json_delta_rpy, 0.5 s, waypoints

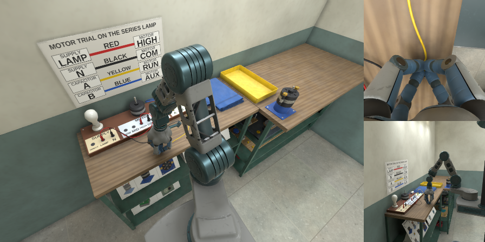R 480 21 21, -1 12 -99, -77 64 9, 5, tips 0 -10 156, 10 0 156, 0 14 157, -12 0 157. Base. Camera 10 129 749, 60 -29 -74, -44 -90 0

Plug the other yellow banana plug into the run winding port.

{"arm": {"position": {"x": 2.5, "y": -2.2, "z": 17.2}, "rotation": {"roll": -2.1, "pitch": -0.1, "yaw": 1.3}, "grip": 0.00, "thumb": {"thumb_x": 0.0, "thumb_y": 12.5, "thumb_z": -7.4}, "index": {"index_x": -20.4, "index_y": 0.0, "index_z": -13.1}, "middle": {"middle_x": 0.0, "middle_y": -22.1, "middle_z": -13.6}, "ring": {"ring_x": 23.5, "ring_y": 0.0, "ring_z": -14.5}}}
